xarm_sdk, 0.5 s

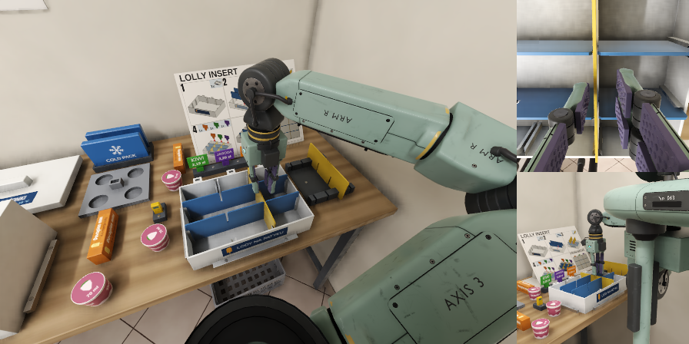R 577 -17 103, 0 0 -100, 33 -95 0, 24. Base. Head -1 44. Camera 238 -1 475, 72 -1 -70, -2 -100 0
arm.set_servo_cartesian([577.0, -17.4, 103.3, -180.0, 0.0, 19.1])
arm.set_gripper_position(170)
base.move(0.0, 0.0, 0.0)
head.move(-0.9, 44.0)

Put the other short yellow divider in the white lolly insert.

arm.set_servo_cartesian([628.8, -107.3, 121.4, -180.0, 0.1, 19.1])
head.move(-1.0, 43.9)
